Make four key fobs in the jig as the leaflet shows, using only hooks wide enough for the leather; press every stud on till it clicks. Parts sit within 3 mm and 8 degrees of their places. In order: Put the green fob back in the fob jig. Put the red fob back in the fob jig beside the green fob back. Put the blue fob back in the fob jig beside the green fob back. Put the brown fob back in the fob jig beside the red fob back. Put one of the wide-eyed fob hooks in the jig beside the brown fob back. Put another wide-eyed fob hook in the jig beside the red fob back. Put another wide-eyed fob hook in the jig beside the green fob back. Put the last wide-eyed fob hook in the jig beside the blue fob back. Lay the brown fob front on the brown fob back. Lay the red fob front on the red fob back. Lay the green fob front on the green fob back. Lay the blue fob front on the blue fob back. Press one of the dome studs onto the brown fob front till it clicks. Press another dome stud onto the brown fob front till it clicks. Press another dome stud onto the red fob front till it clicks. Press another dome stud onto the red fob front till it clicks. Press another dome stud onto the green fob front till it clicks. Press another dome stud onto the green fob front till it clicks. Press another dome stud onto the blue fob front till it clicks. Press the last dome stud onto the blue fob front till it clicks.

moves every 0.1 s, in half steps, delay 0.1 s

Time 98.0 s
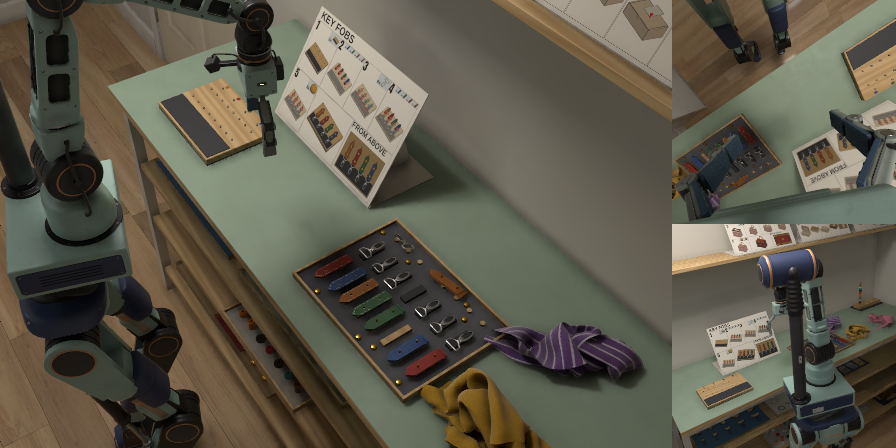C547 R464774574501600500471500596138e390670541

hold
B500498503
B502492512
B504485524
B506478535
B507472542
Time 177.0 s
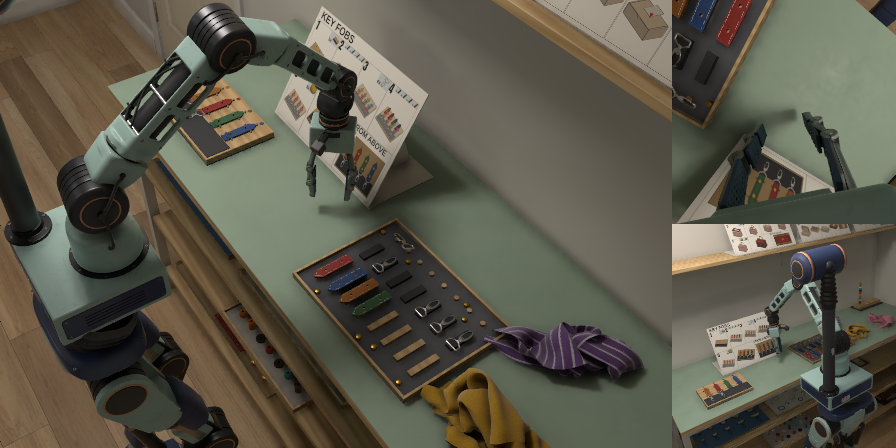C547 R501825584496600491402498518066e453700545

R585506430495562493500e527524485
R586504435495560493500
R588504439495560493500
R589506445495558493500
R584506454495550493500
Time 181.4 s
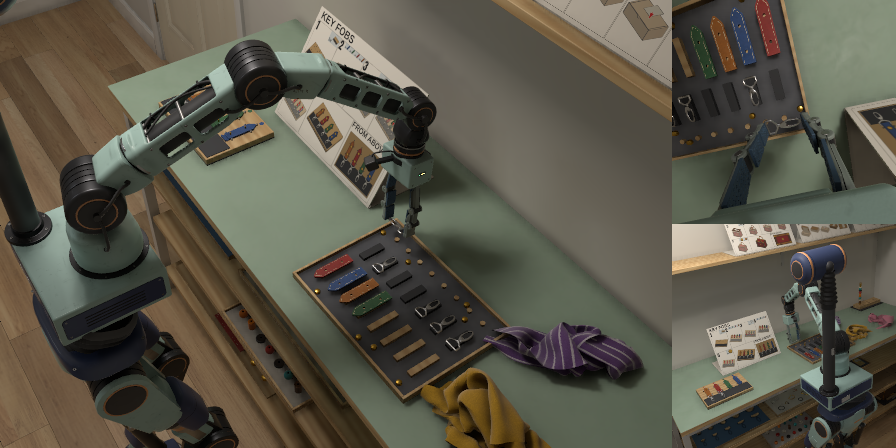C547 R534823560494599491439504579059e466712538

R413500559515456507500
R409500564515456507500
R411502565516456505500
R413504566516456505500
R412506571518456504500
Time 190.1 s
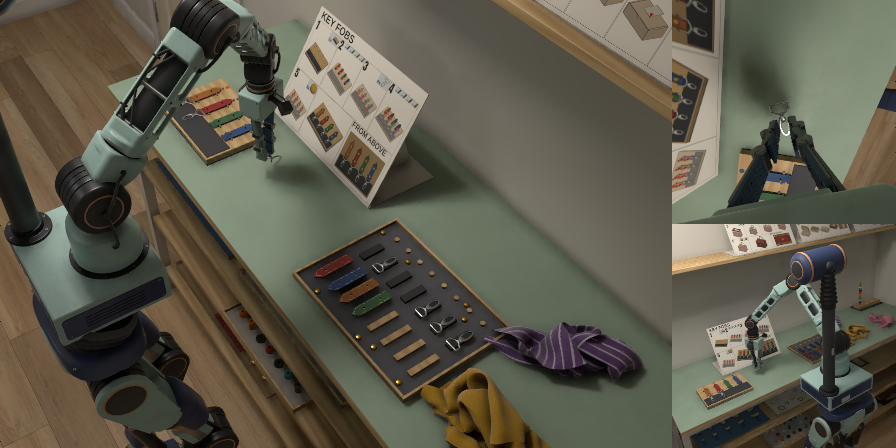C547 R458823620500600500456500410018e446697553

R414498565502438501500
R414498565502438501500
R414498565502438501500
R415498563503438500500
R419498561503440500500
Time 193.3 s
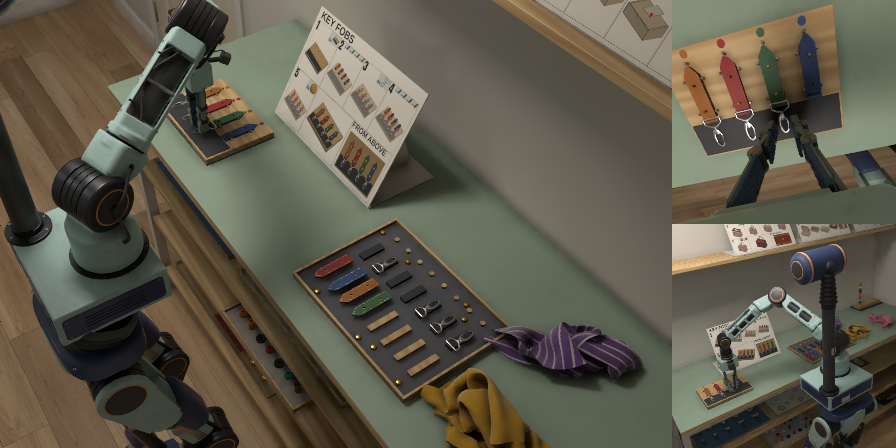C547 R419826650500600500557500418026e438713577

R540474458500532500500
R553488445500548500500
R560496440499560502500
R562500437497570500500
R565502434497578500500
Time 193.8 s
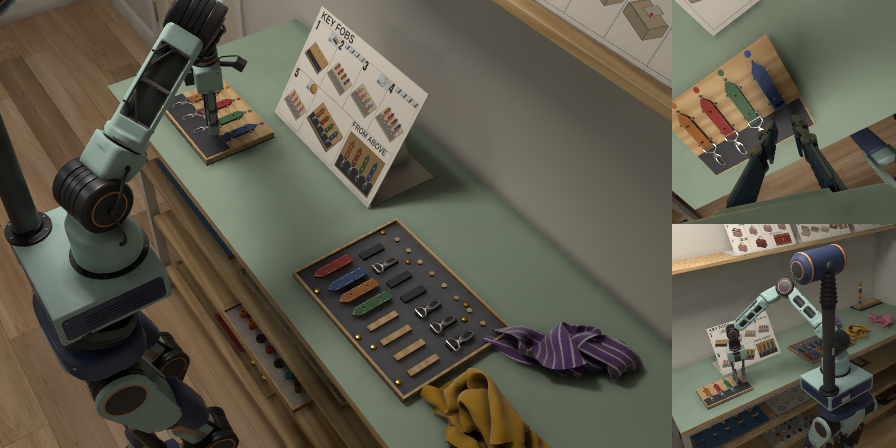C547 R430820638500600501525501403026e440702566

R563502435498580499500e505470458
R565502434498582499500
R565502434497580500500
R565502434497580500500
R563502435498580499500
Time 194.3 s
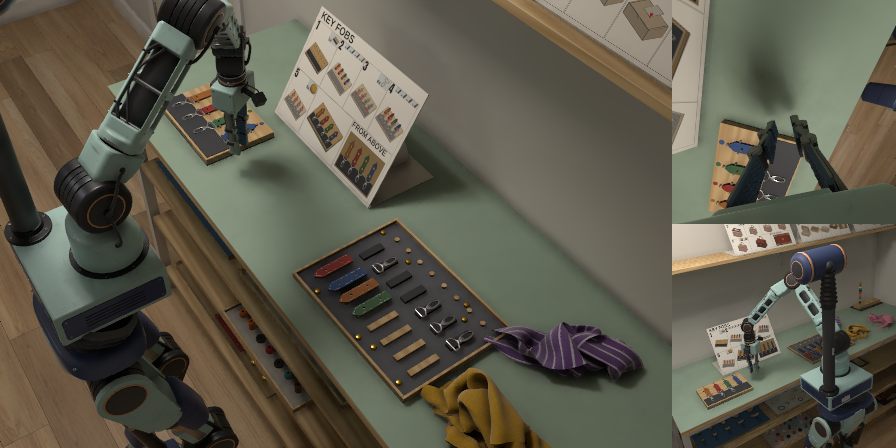C547 R447821620500600500452500412026e440694554

R562502434498580499500
R565502434500582500500
R565502434500582500500
R565502434497580500500
R563502435497580500500
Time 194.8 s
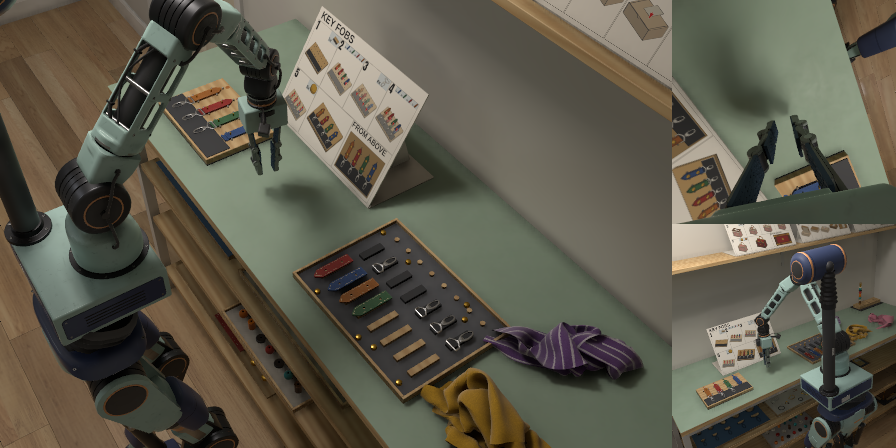C547 R464822602500600501404500471026e439689546

R565502434498582499500
R563502435498580499500
R563502435498580499500
R565502434498580499500
R565502434498580499500
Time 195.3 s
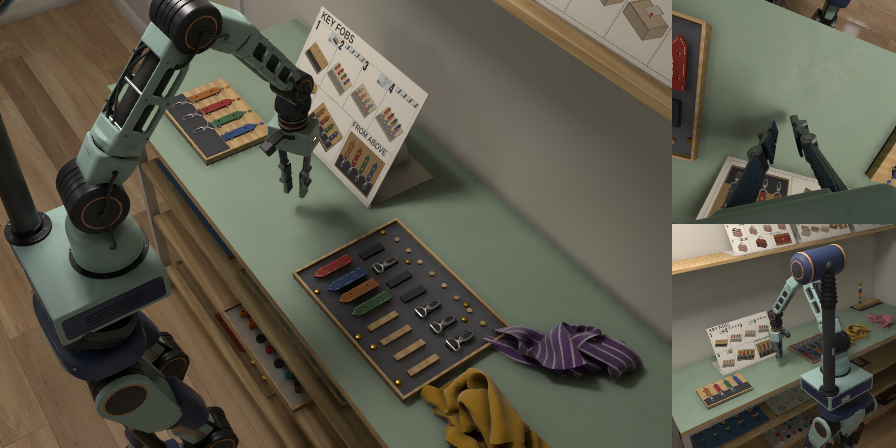C547 R481822583500600500411500546026e441688541

R565502434500582500500
R563502435500580500500
R565502434498580499500
R563504432498580499500
R563502435498580499500
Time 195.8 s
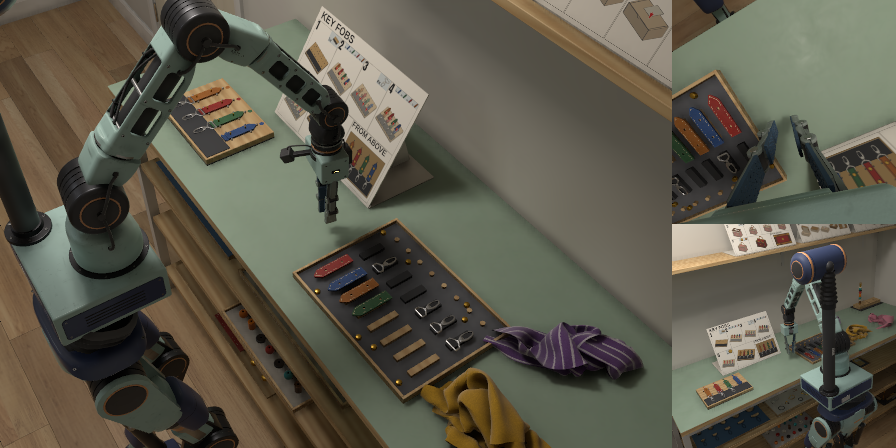C547 R499823565500600500468500595026e445689538

R565502434498580499500
R565502434500580500500
R562502434500580500500
R563502432498582499500
R563504435498580499500
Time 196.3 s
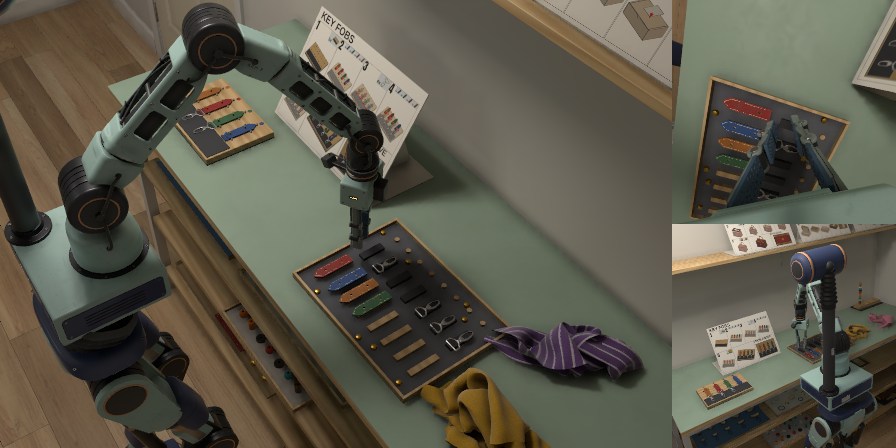C547 R516823547499600500543500590026e452695536

R563504435498580499500
R563502435498580499500
R565502434498580499500
R565502434498580499500
R563504435500580497500
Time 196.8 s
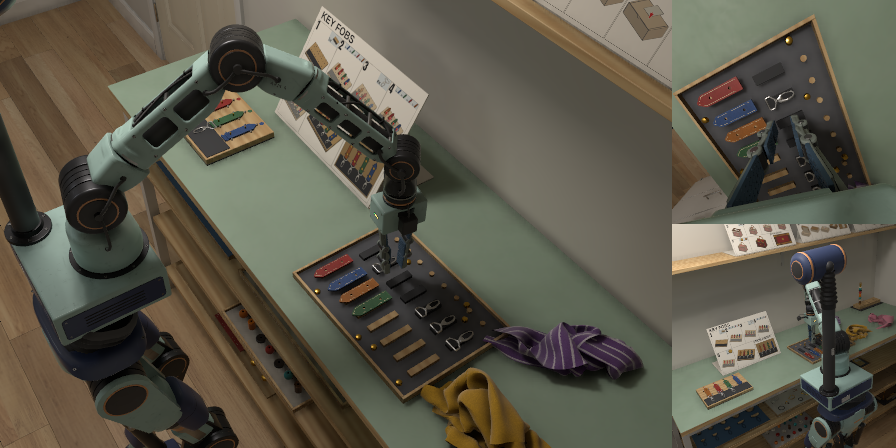C547 R533824529499600500594501535026e461704536

R562502434500580497500
R563502432500582500500
R563504435500580500500
R565504434500578497500
R563502435500570497500
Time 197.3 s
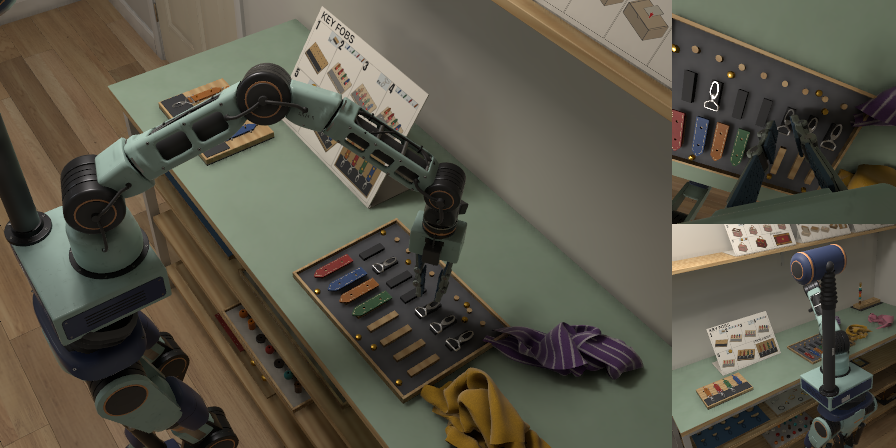C547 R550824510499600500592501460026e473720530

R562502437500560497500
R555504446498546499500
R543504458498532499500
R524502476501518498500
R510500490
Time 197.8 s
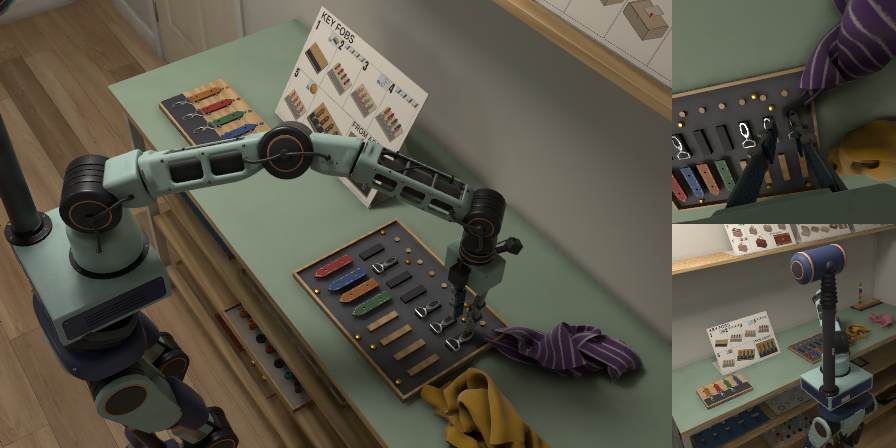C547 R564825495499600500561500421026e481739517

hold
hold
R507500495498500499500
R510500490498502499500
R506500492500502500500
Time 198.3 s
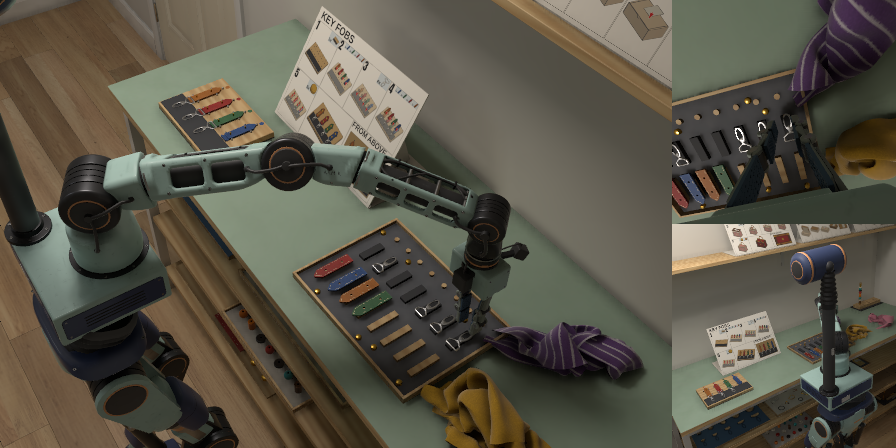C547 R566825493500600500558500419026e482742514

R502500497
hold
hold
hold
R497508498
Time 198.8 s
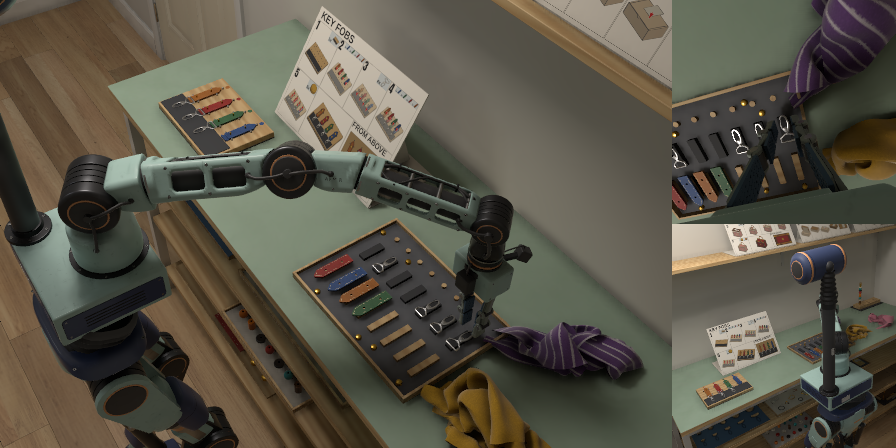C547 R567825492500600500558500418026e482744512

R492514497
R491522495
R491526495
R494524498
R498516499
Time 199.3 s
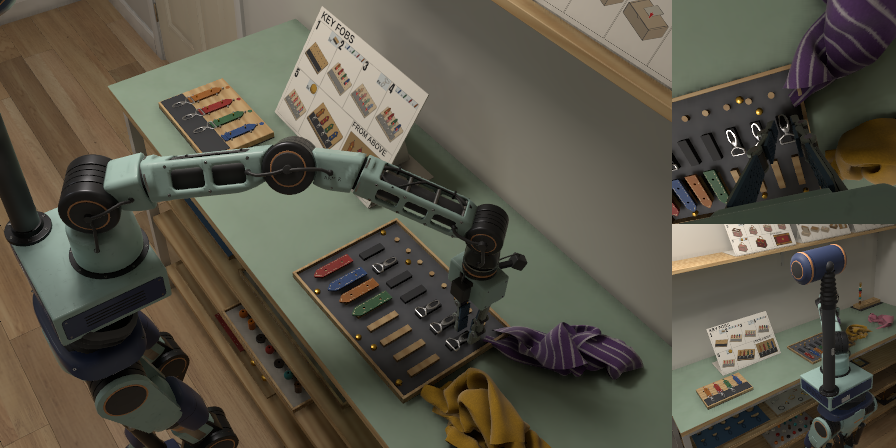C547 R565830491500600500558500418026e482743514

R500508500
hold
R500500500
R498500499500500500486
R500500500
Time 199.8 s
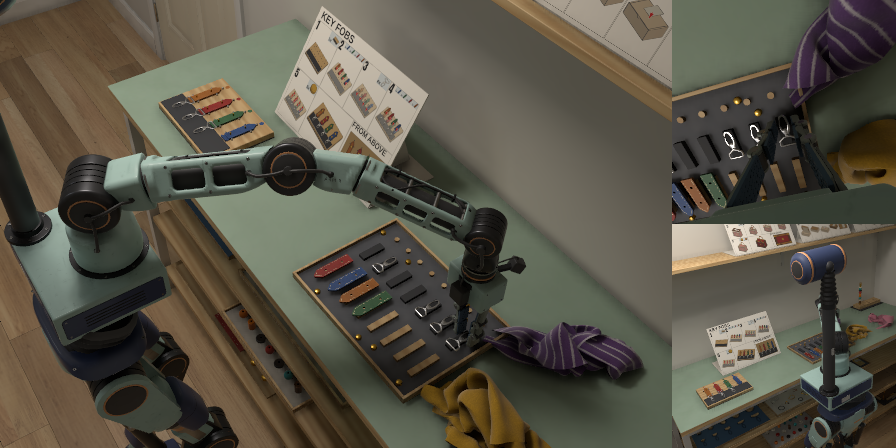C547 R565832491500600500558500418026e482743514

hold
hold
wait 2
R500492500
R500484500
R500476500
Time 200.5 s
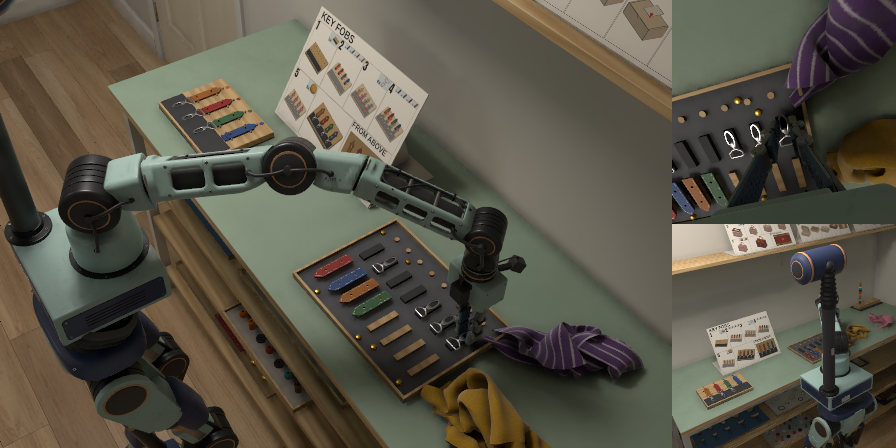C547 R565831491500600500558500418017e482743514

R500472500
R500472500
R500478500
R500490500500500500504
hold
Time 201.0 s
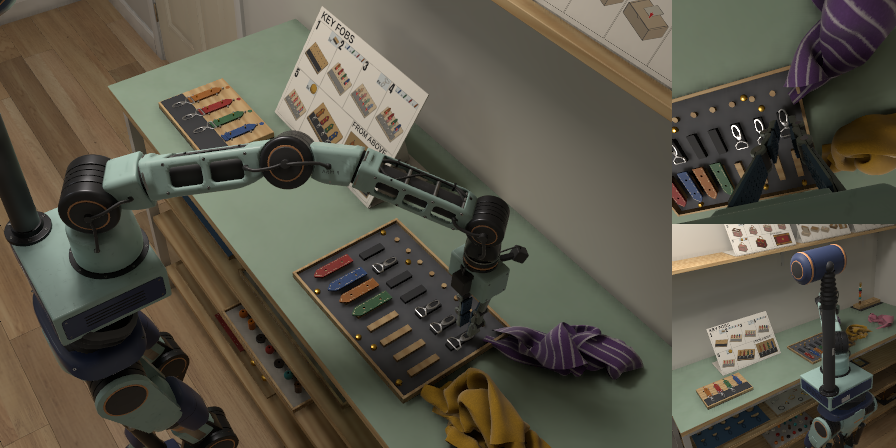C547 R565824491500600500558500418015e481740514

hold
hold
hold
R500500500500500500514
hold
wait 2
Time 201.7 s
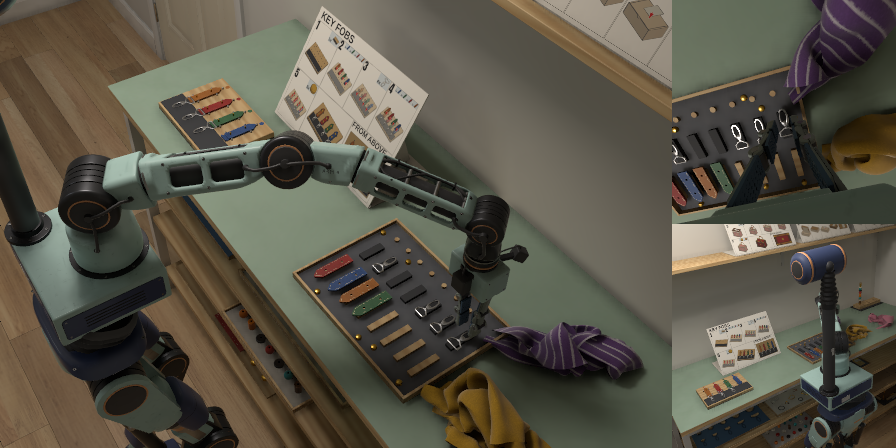C547 R565824491500600500558500418027e481740514

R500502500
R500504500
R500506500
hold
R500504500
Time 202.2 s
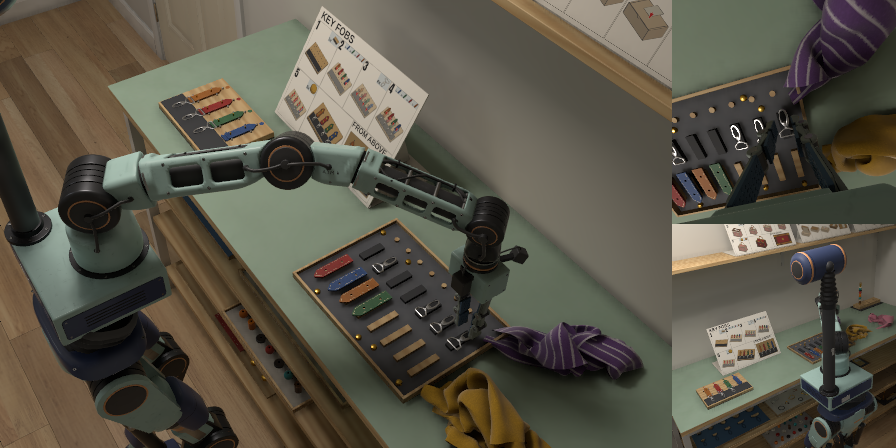C547 R565825491500600500558500418027e481740514

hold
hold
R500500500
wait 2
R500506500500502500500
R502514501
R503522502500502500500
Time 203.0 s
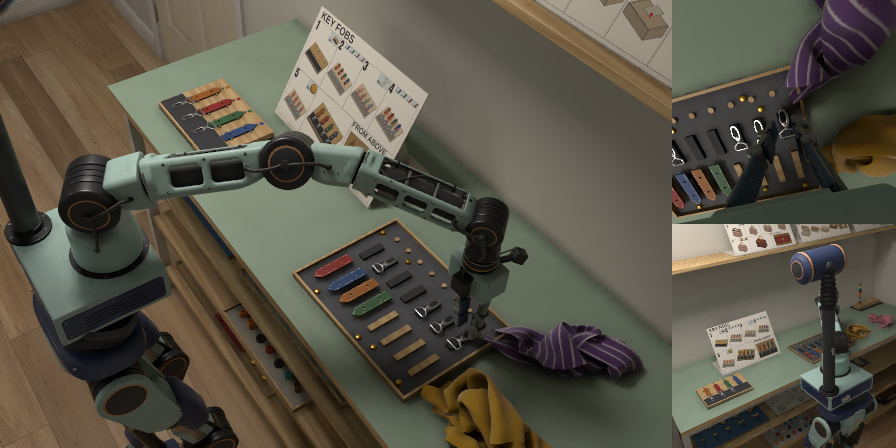C547 R565826491500600500557500418027e482740514

R503524502
R500522500
R500516500
R500508500
hold
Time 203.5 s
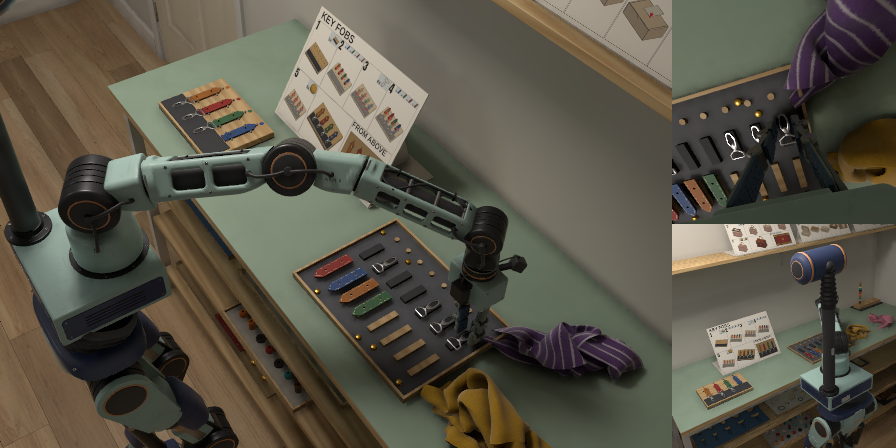C547 R565831492500600500557500418027e482744514

R500500500500500500486
hold
hold
hold
hold
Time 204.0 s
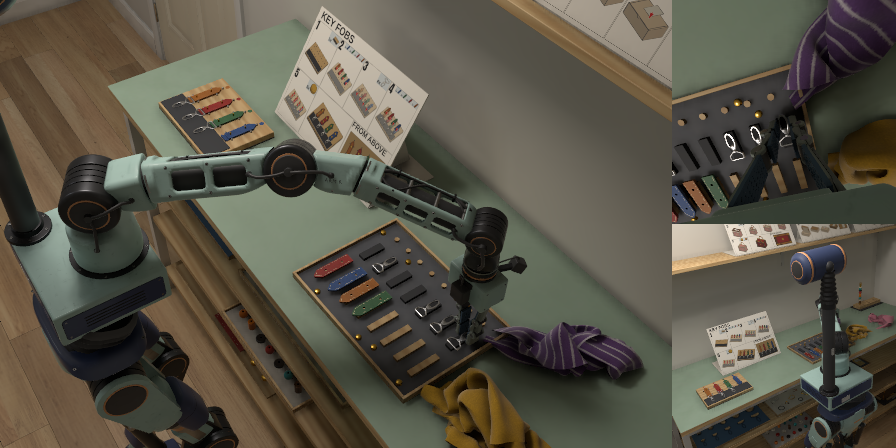C547 R565832492500600500557500418017e482744514

R500500500500500500494
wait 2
R500494500
R500486500
R500474500
R500470500
R500474500
R500480500
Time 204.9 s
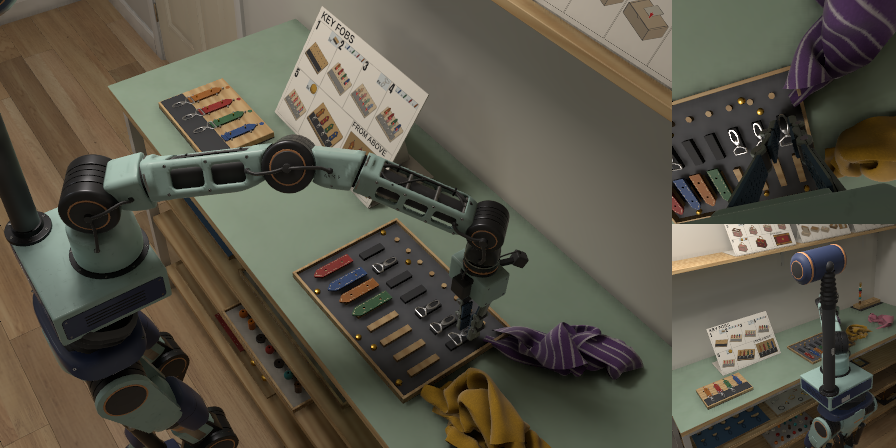C547 R565827492500600500557500418017e482741514

R500488500
R500496500
hold
hold
R492500507500496500500
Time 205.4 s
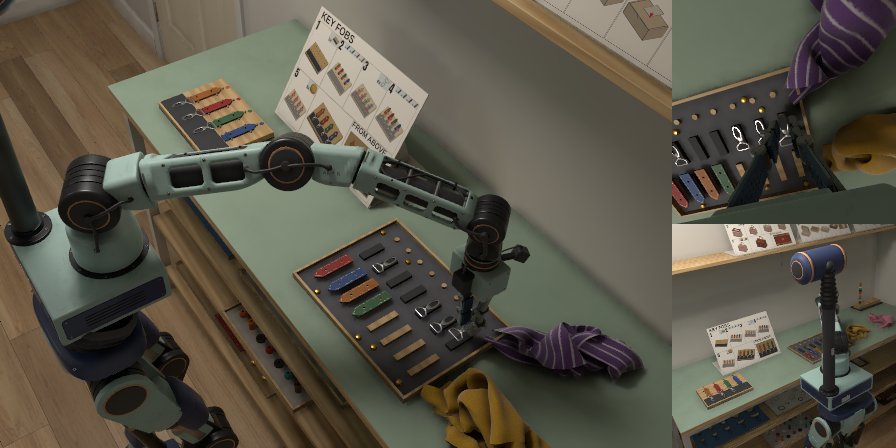C547 R565824492500600500557500418017e482740514

R484500518500490500500
R466498537500478500500
R449496552500468500500
R435496566497460500500
R425496576499454502500
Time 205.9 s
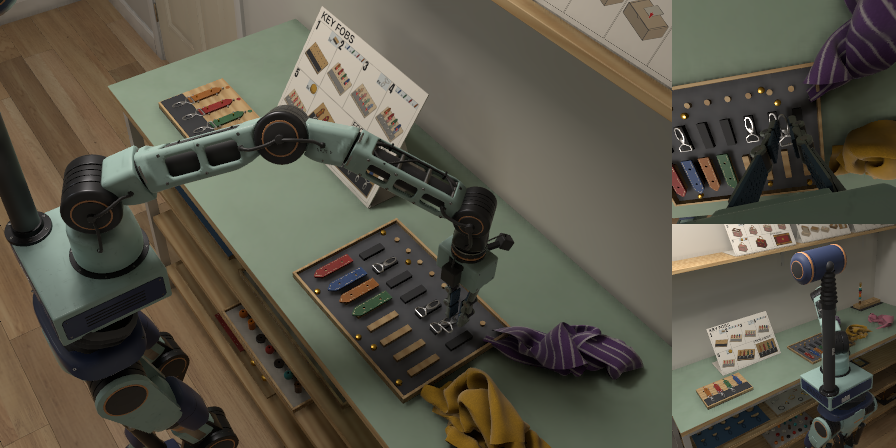C547 R559824499500600501569500427017e478729523

R422498576499452502500
R422498576500450503500
R422498576500450503500
R423498579500450503500
R423498579499450502500
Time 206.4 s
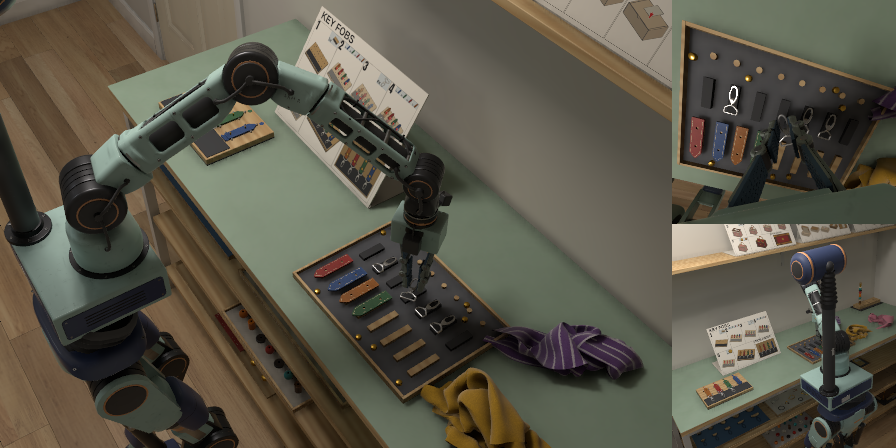C547 R539824520501600500594499465017e465709536

R424498578499450502500
R424500578500450503500
R424498578500450503500
R426498579500450503500
R424498581502450501500
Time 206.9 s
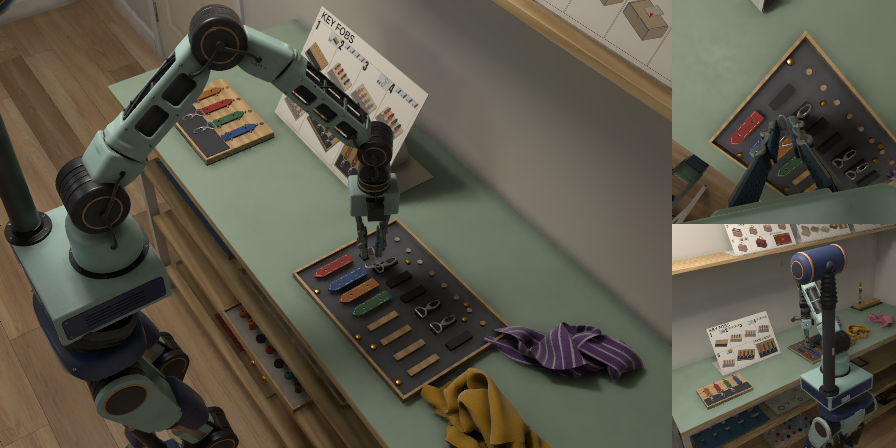C547 R518824542501600499599500513017e451697544

R424500578502452501500
R424498578500450503500
R423498579499450502500
R424498578500450500500
R423500579502450501500
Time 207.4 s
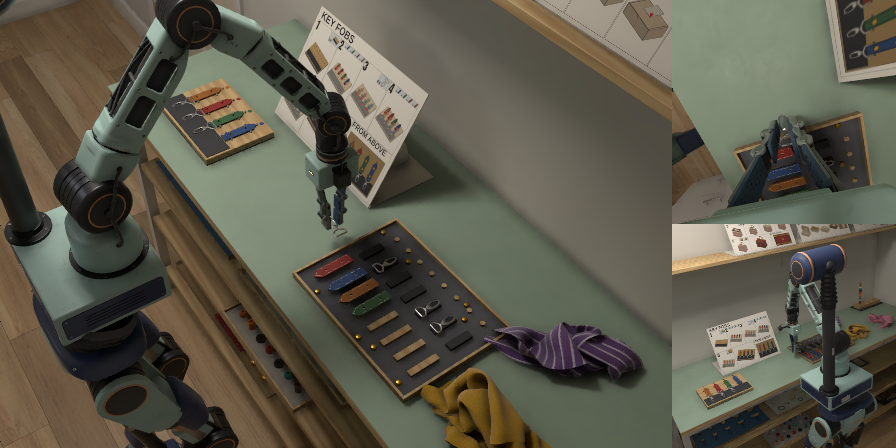C547 R497823564500600500582500557017e439690548

R423498579502450501500
R424498578500450503500
R424498578500450503500
R426500579502452501500
R424500580500450500500
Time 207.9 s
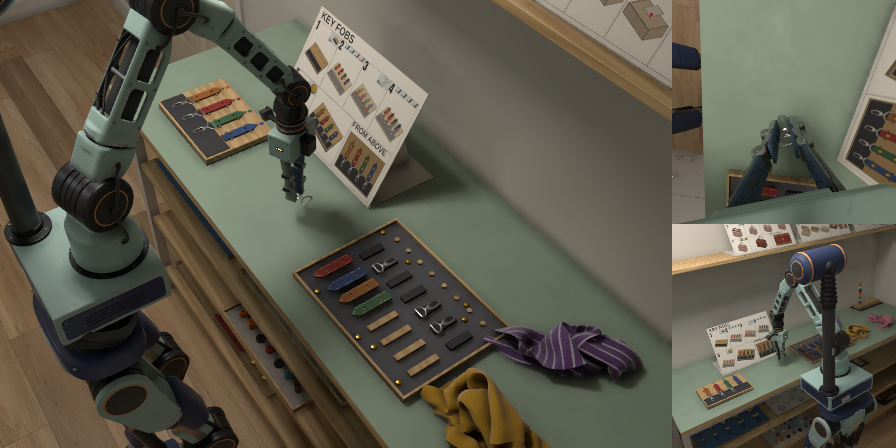C547 R477823585500600500547500588017e429687553

R424498578500450500500
R424498578502450501500
R423500579502450501500
R424500578502450501500
R423500579502450501500
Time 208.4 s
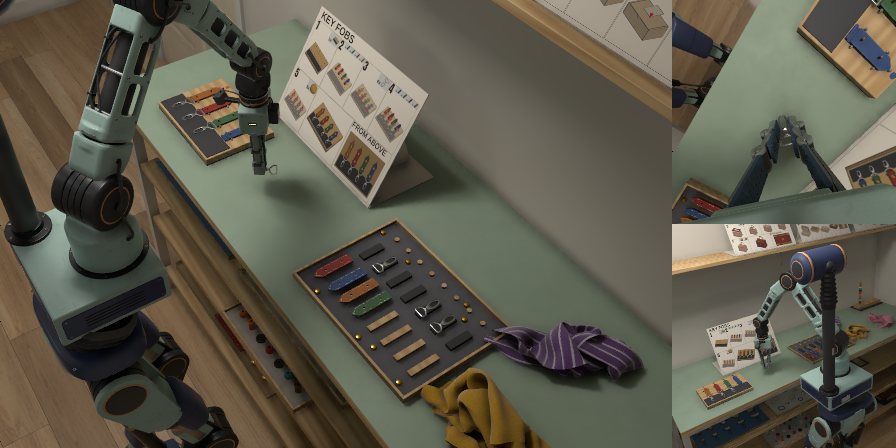C547 R456823607500600500501500600017e422687560

R424498578502450501500
R425500576500450500500
R428502576500454500500
R433506569502464501500
R444510558502474501500
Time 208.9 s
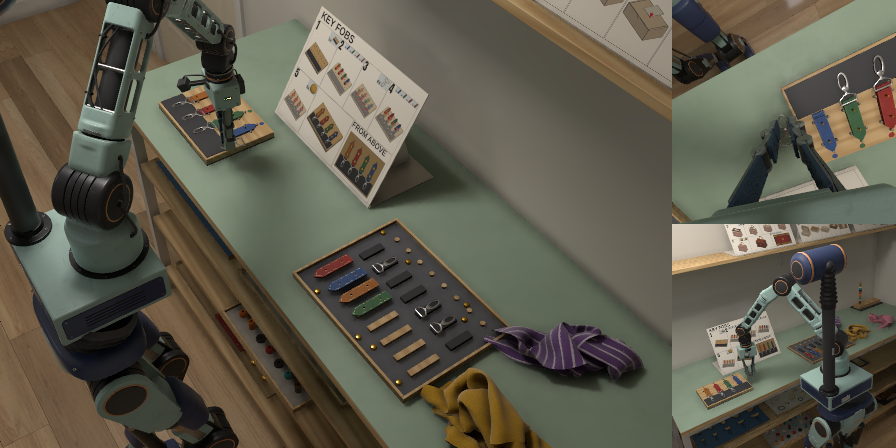C547 R436822628500600499456501590017e416692569

R463514537502484501500
R482514519502492501500
R495510506
R499504502
hold
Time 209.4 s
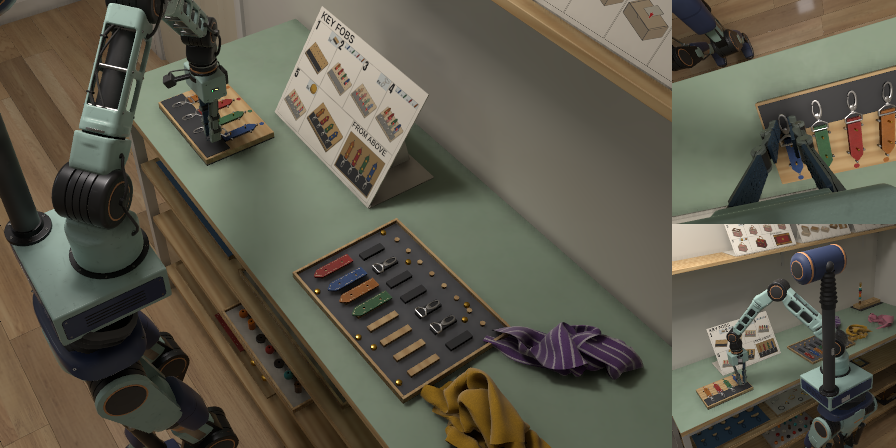C547 R427826638500600500444500583017e414696575

hold
hold
R498504499
R496510499
R494516498
R494516498500500497500
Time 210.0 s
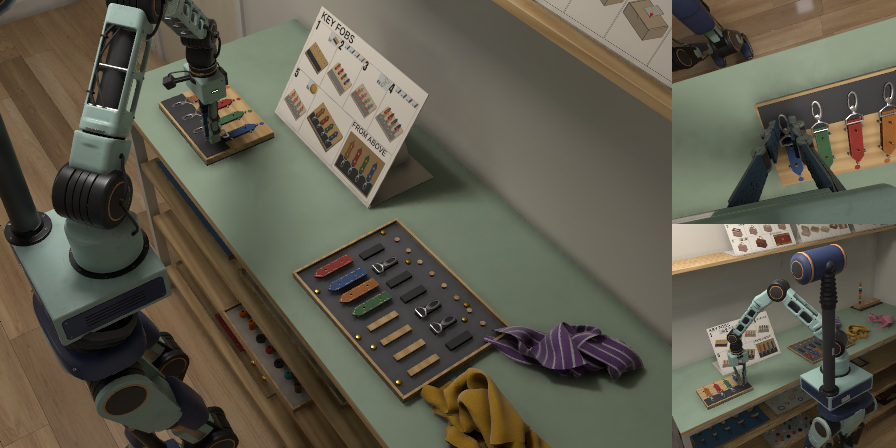C547 R427827638499600500444499583017e414697575

R498514499
R500510500500500500500
hold
R500502500500500500515
R498502499500500500509
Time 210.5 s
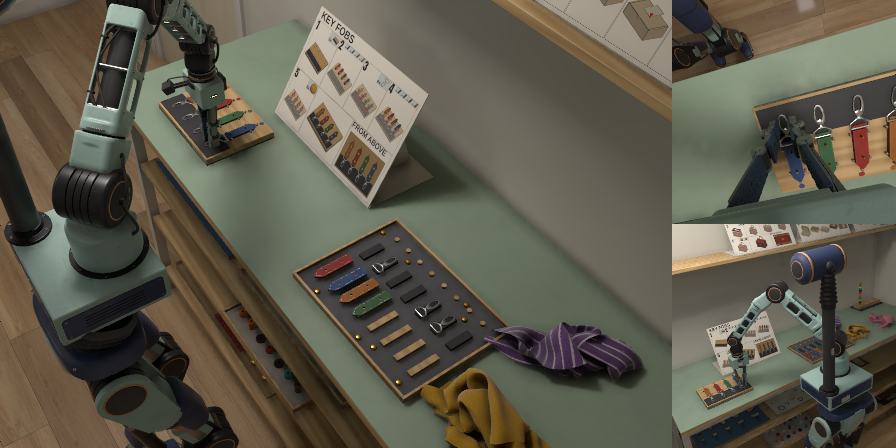C547 R426830637500600500444500583017e414698577

hold
R500502500
hold
hold
R500492500
R501478498500500500504
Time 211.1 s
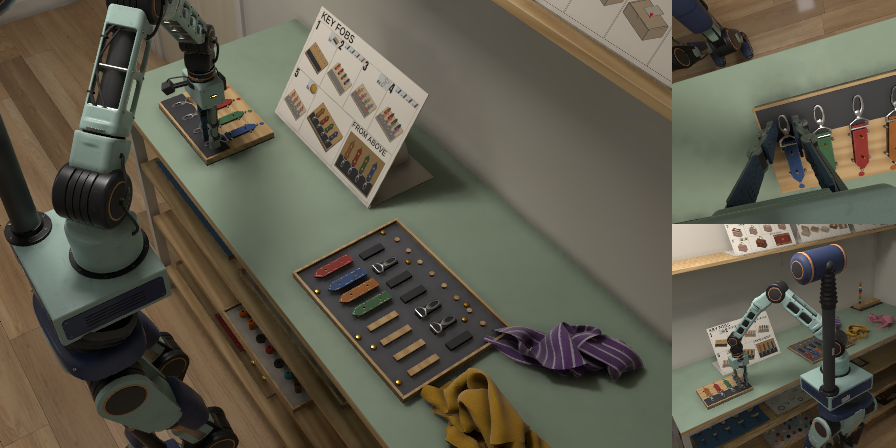C547 R426830637500600500444500583027e414698577

R509460489
R518452476
R536466454500500500497
R551488431
R561500418
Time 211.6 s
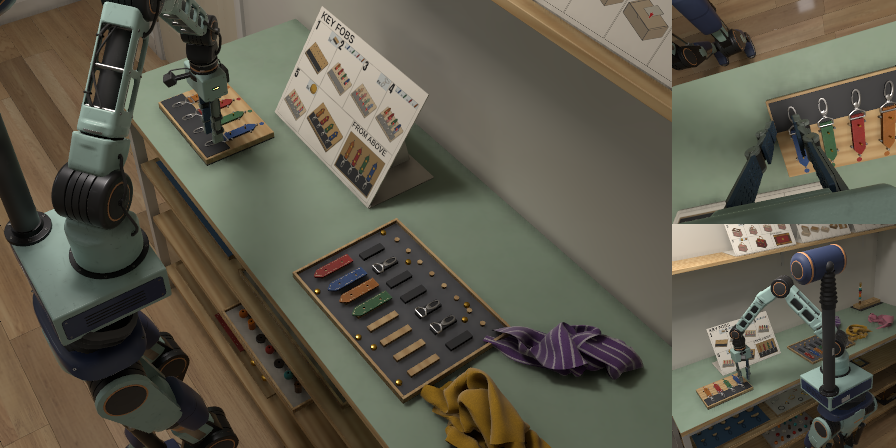C547 R430821632500600500444500583030e414692569

R565502414
R566502412
R565504411
R565504411
R566504412500498500500
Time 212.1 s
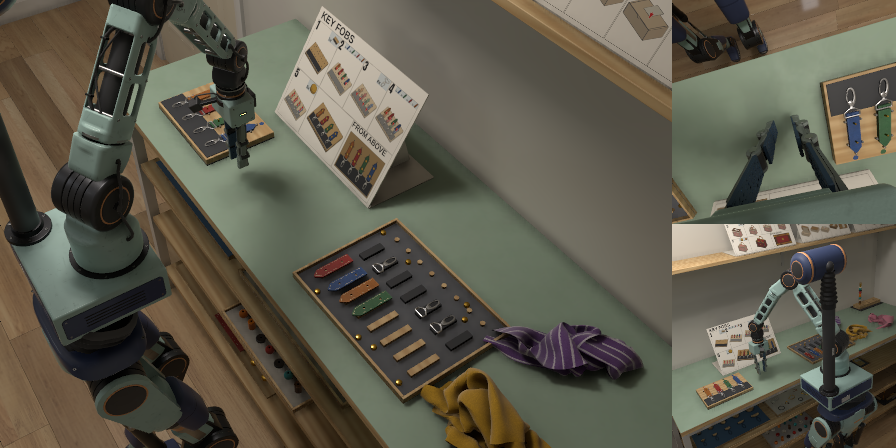C547 R447822608500600501444500583028e421685557

R565504414
R565504414
R563504412
R566504412
R566504412
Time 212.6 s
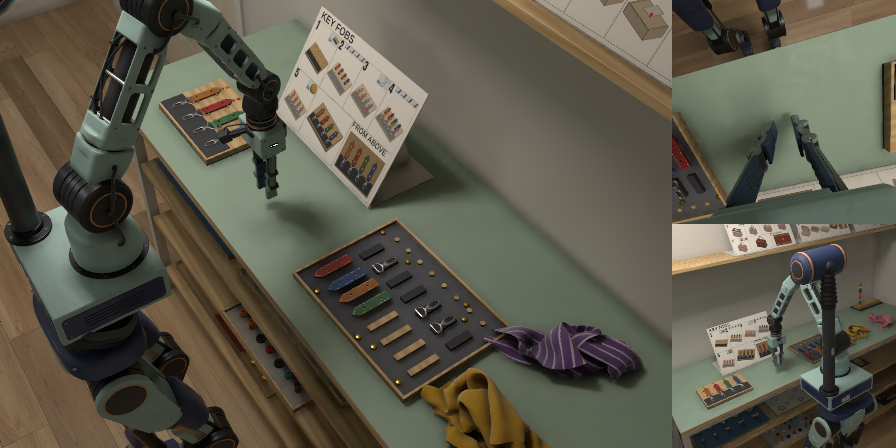C547 R465823584500600501443499582028e429683545

R566504412
R565504411
R565504414498498499500
R565504414
R565504414
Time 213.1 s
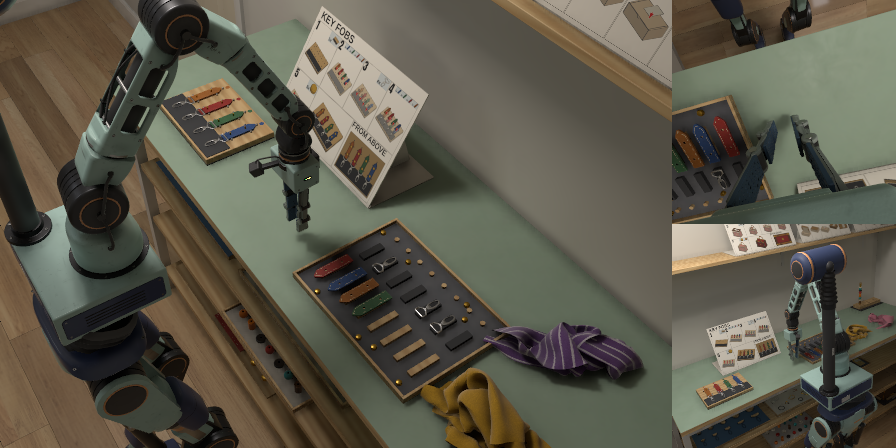C547 R482824560500600501443499582028e438683534

R566504412
R566504412
R565504414
R565504414
R560504420
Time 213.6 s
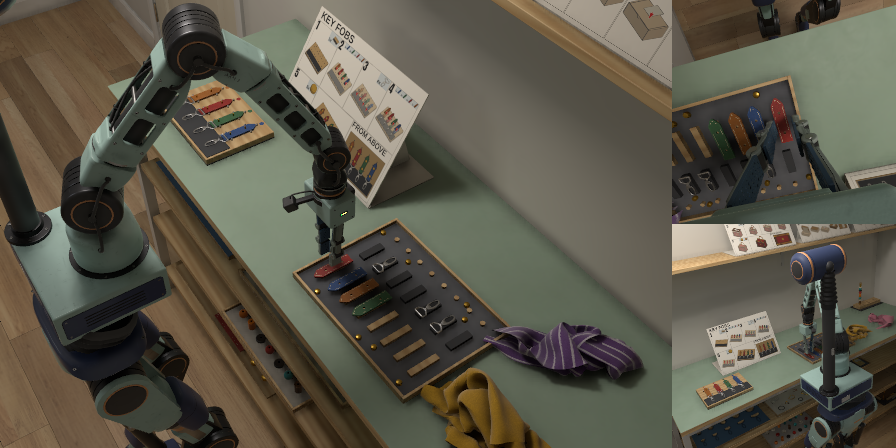C547 R500825536500600500442500582028e447687522

R550504433
R534504453
R521502473
R510500487
hold
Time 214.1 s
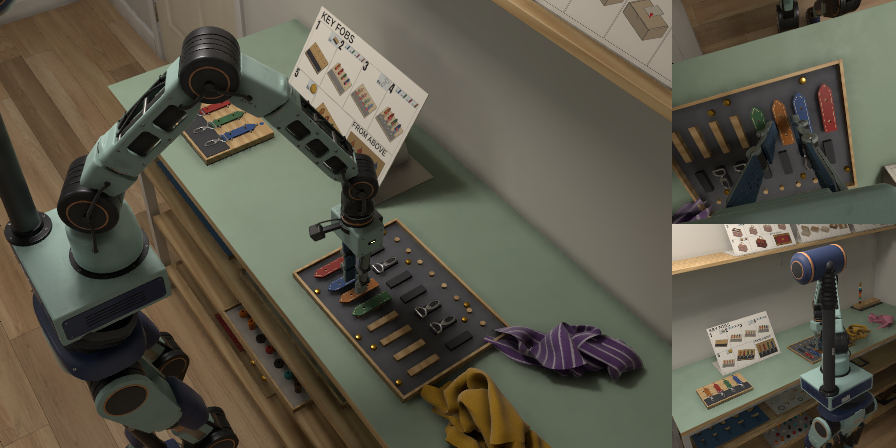C547 R512826520500600500442500582028e453691514

hold
R502500501500498500500
hold
hold
hold
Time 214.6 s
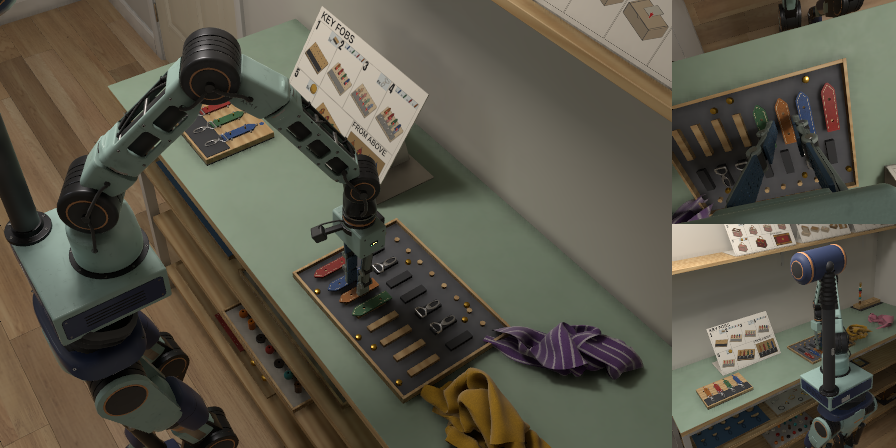C547 R512826519500600500442500581028e453692514

R502506501
R503514502
R505522504
R505526504
R502522501
R500514500
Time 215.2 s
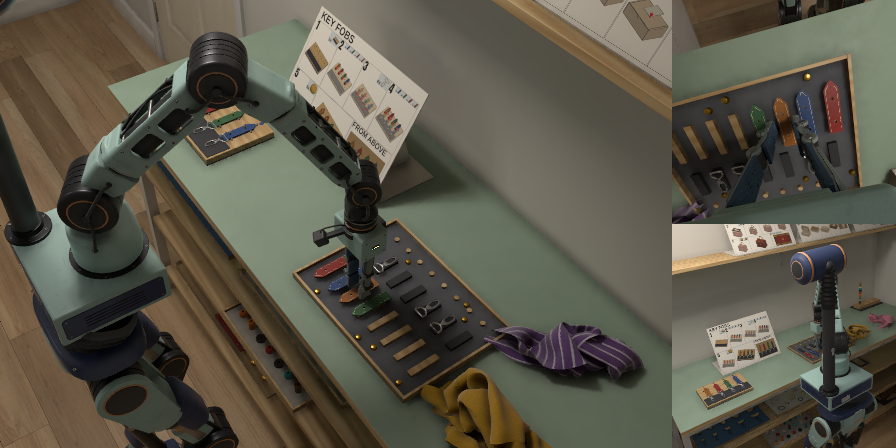C547 R513830520500600500442500581028e456694515

R500508500
hold
hold
R500500500500498500492
hold
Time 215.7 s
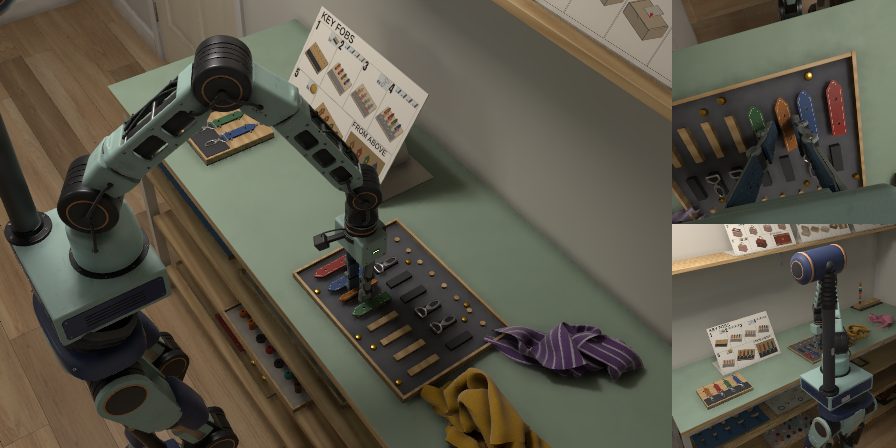C547 R513832520500600500442500581028e457695515

hold
hold
hold
hold
R501500498500500500511
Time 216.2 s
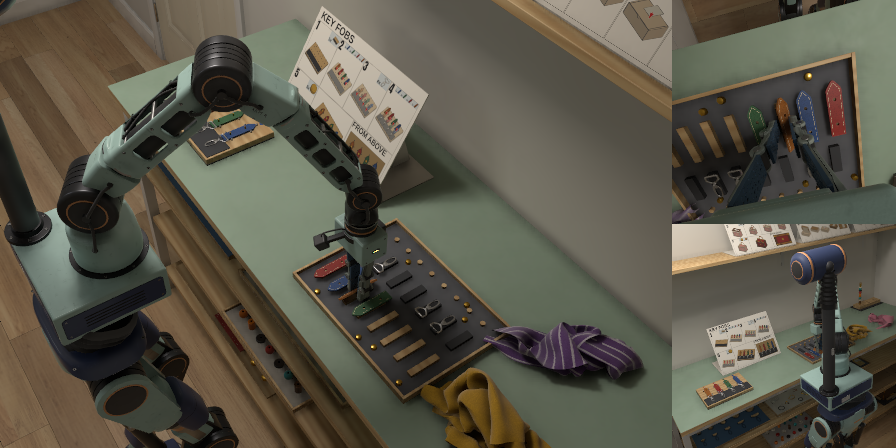C547 R513832520500600500441500581020e457695514

hold
hold
hold
R499496502
R499490502
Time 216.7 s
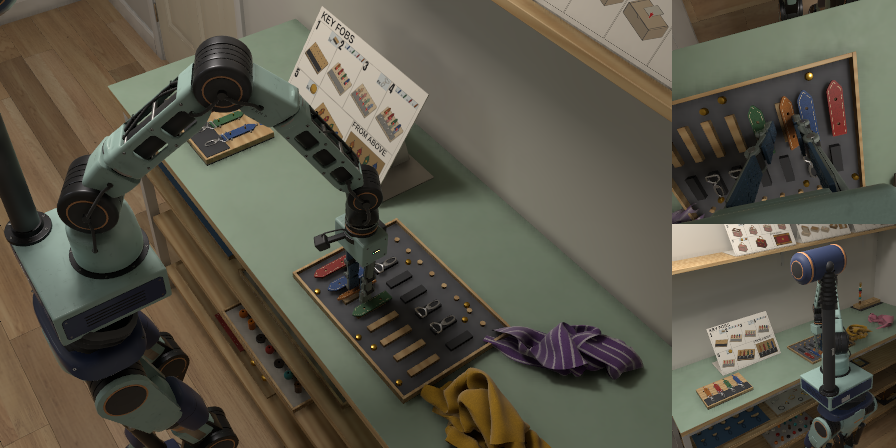C547 R513832520500600500441500581031e457695514

R500484500
R500478500
R500478500
R500482500
R500488500
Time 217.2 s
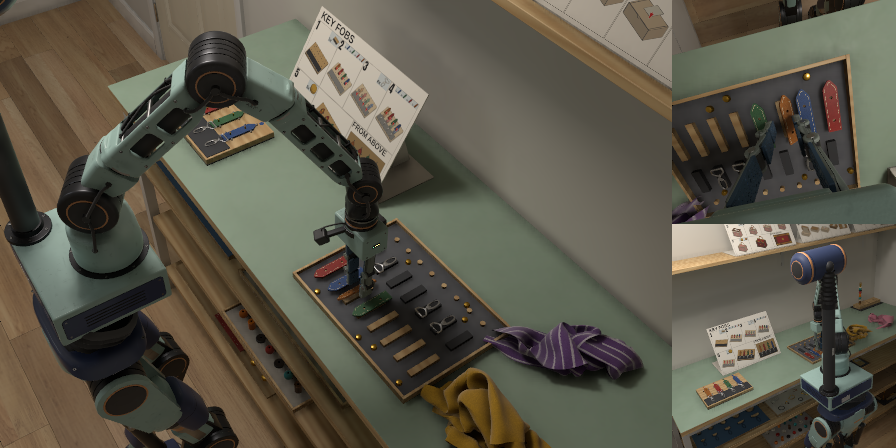C547 R513827520500600500441500581031e455693514

R500494500
hold
hold
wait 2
R500500500500500500469
hold
